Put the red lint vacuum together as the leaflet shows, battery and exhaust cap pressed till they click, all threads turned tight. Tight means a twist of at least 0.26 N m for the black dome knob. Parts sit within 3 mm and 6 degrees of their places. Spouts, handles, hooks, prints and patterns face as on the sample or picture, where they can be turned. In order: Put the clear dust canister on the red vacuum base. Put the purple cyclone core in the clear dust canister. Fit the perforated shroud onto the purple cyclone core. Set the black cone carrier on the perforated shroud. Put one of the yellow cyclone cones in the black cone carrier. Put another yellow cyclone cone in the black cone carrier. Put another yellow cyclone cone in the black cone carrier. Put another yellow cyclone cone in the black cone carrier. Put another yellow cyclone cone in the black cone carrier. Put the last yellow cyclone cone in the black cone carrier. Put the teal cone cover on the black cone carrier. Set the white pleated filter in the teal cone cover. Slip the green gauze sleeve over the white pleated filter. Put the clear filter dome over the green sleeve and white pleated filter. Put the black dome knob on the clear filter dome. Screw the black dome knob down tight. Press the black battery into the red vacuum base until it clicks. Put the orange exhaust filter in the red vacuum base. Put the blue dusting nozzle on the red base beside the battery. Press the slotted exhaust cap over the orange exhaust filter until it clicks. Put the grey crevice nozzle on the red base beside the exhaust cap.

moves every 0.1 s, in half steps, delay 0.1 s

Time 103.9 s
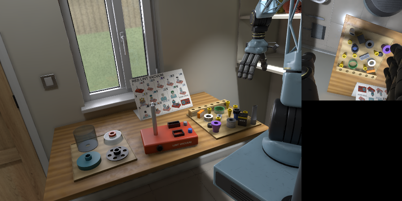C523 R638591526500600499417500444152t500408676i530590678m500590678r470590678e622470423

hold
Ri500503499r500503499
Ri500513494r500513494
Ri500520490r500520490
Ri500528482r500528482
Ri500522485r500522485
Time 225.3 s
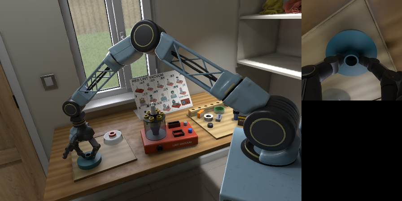C523 R405656465500600500402500520028t500472675i530611668m500524677r470611668e500521450

R554428530500504500500i500492505r500495503
R568422539500504500500i500492505r500498501
R573420541500506500500i500492505r500496502e576434511
R574420543500506500500e577438509
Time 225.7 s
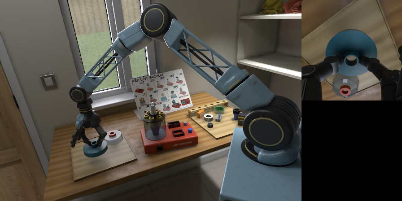C523 R418641472500600501403500523028t500472675i530601674m500524677r470606671e513508451

R575420545497506499500
R576420542497504499500r500496502
R576420542499506498500
R577420544r500496502
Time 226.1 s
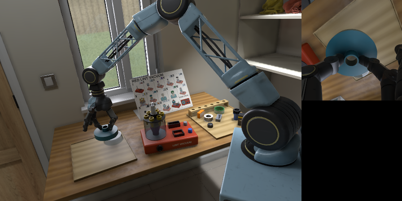C523 R432626480499600500403499526028t500472675i530598675m500524677r470601674e525498451

R574420543499506498500
R576422542499506498500
R574420543499506498500r500497501
R576420542499506498500
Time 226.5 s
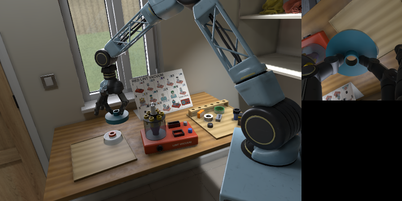C523 R448610489499600500405499530028t500472675i530598675m500524677r470598675e540487448

R574422543499506498500
R569426541499506498500r500498501
R563434537
R546456526500502500500
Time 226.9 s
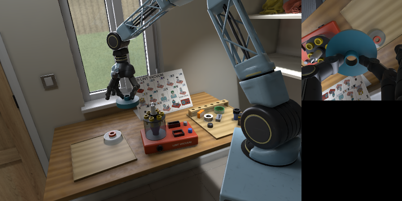C523 R463594497500600500406500534028t500472675i530598675m500524677r470595676e553479442

R528478516500502500500
R509494507
hold
R500500500
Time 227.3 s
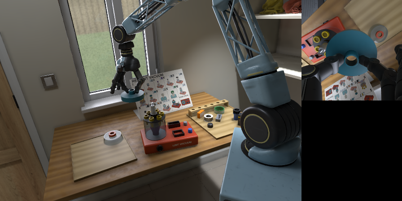C523 R468590500499600500406499535028t500472675i530598675m500524677r470594677e557477440

hold
R504500500
R518502497e513494499
R536506494
R554510490
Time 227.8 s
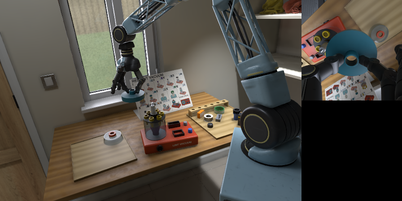C523 R469590500500600500406500535028t500472675i530598675m500524677r470594677e558476439

R564514488
R569514489
R569514489499502498500
R563512489
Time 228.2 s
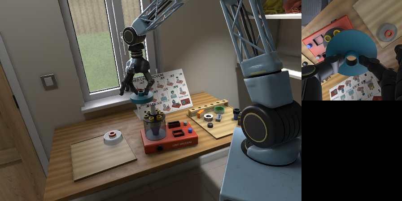C523 R484593498499600500406499535028t500472675i530598675m500524677r470594677e566472432

R554514488
R536518494
R516522498
R503526501
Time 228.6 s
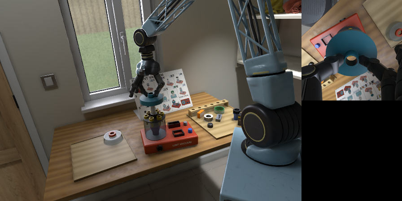C523 R493596496500600500407500535028t500472675i530598675m500524677r470594677e569470429

R500526500
R502524499
R500524500
R500536500
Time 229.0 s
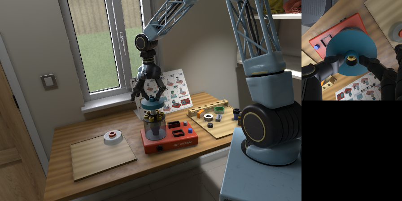C523 R493601496500600500406500535028t500472675i530598675m500524677r470594677e568471431

R499550498
R500556500
R500554500e491516530
R502540499e495512524
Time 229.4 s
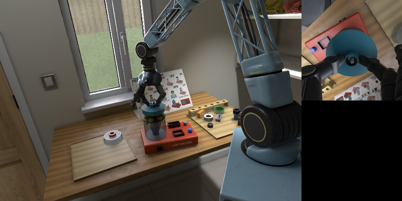C523 R493611496500600500407500535028t500472675i530598675m500524677r470594677e565473436

R502526499e495508515
R502512499e498502505
Re501502502
hold
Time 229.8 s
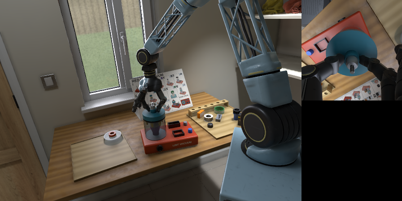C523 R493617496500600500406500535028t500473675i530598675m500524678r470594677e564475440

R500498500
R500500500t500506498m500490497
R500502500t500502499m500497499
R498504501t500499500m500501500
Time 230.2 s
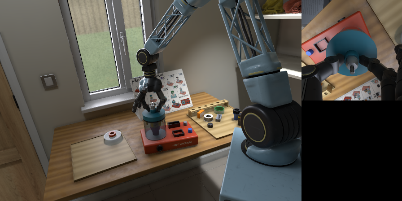C523 R493617496500600500406500535028t500473675i530598675m500525678r470594677e564476440

R498504501
Rt500499500m500501500
Rt500499500
Rt500497500m500503500
Rt500496500m500504500
Rm500503500
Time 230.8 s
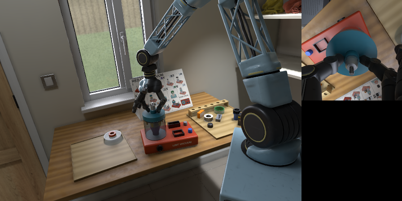C523 R493618496500600500406500535034t500470676i530598675m500527678r470594677e564476441

R500496500t500499500m500501500
R500480500t500496500i500513492m500504500r500515492
R502460499t500493500i500519488m500507500r500522487
R507440501502498499500t500489500i500519487m500510500r500522486
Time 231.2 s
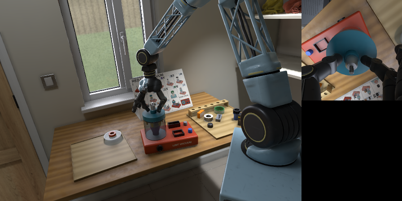C523 R493617496500600500407500535039t500467676i530600675m500530678r470597676e565475440

R514428507502494499500t500488500i500514490m500512500r500516489
R528434516500490500500t500489500i500510492m500511500r500511492
R546448526498486501500r500507494
R564470538500480500500i500503497
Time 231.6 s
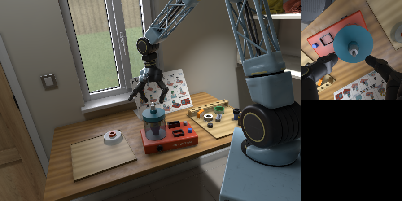C523 R497602498500600501405500530065t500455676i530622659m500544678r470622660e571471431

R578488547499476498500
R589500552499472498500i500501499
R594508554499472498500i500504497
R593514552502472499500
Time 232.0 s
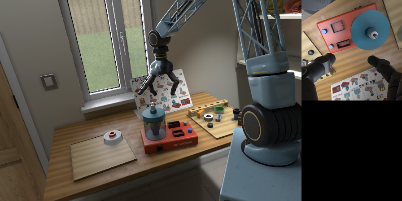C523 R514600508500600500401500512070t500452676i530622660m500546678r470624657e577470431

R591520551502472499500i500502498e535506522
R587530548499472498500
R585538547499474498500
R578548546502476499500
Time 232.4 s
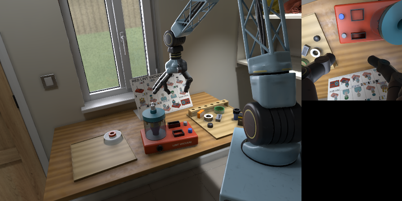C523 R531603517500600500400500494070t500452676i530625657m500546678r470624657e583471435

R574552543502478499500
R573562541502478499500
R569570541502478499500
R567576537502478499500
